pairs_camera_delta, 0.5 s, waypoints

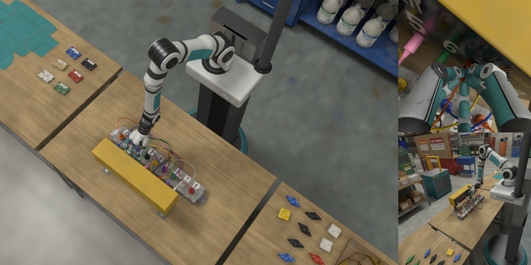R -336 113 1916, -44 78 44, -63 -62 48, 11, tips 0 -12 145, 11 -3 144, 6 10 144, -10 14 146, -16 -5 146. Base. Camera 1965, 6 -42 -90

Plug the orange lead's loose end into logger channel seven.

position x=-6 y=+5 z=-9 rotation rx=-1.0 ry=-0.9 rz=+0.3 grip=-11 thumb thumb_x=+0 thumb_y=-1 thumb_z=+1 index index_x=+0 index_y=+0 index_z=+1 middle middle_x=+1 middle_y=+0 middle_z=+1 ring ring_x=+4 ring_y=-5 ring_z=-2 little little_x=+6 little_y=+1 little_z=-2 | base forward=+0 left=+0 turn_left=+0.0
